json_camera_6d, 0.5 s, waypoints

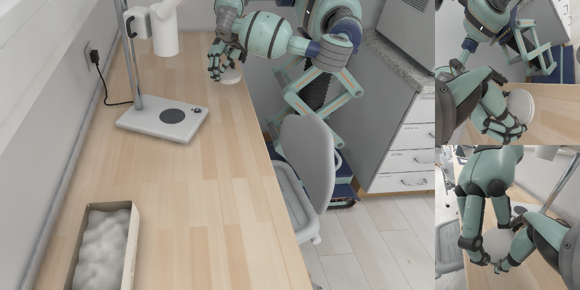R 29 -274 1183, 24 86 45, -63 49 -60, 86, tips 14 -4 124, 23 99 125, 6 95 125, -10 43 55. L 56 -295 1136, -26 57 78, -64 50 -58, 96, tips 15 12 123, 23 -105 125, 6 -106 126, -10 -40 66. Camera 1511, 2 -75 -66
{"right": {"position": [0.029, -0.274, 1.183], "rotation": [0.737, 0.139, -0.662, -0.631, 0.493, -0.599], "gripper": 0.086, "thumb": [0.014, -0.004, 0.124], "index": [0.023, 0.099, 0.125], "middle": [0.006, 0.095, 0.125], "ring": [-0.010, 0.043, 0.055]}, "left": {"position": [0.056, -0.295, 1.136], "rotation": [0.719, 0.653, -0.238, -0.643, 0.496, -0.584], "gripper": 0.096, "thumb": [0.015, 0.012, 0.123], "index": [0.023, -0.105, 0.125], "middle": [0.006, -0.106, 0.126], "ring": [-0.010, -0.040, 0.066]}}

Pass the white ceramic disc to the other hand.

{"right": {"position": [0.029, -0.275, 1.182], "rotation": [0.736, 0.138, -0.662, -0.631, 0.493, -0.599], "gripper": 0.071, "thumb": [0.017, 0.042, 0.121], "index": [0.021, 0.067, 0.125], "middle": [0.005, 0.078, 0.124], "ring": [-0.010, 0.043, 0.056]}, "left": {"position": [0.058, -0.261, 1.164], "rotation": [0.722, 0.648, -0.242, -0.643, 0.500, -0.580], "gripper": 0.096, "thumb": [0.015, 0.012, 0.123], "index": [0.023, -0.105, 0.125], "middle": [0.006, -0.106, 0.125], "ring": [-0.010, -0.040, 0.066]}}
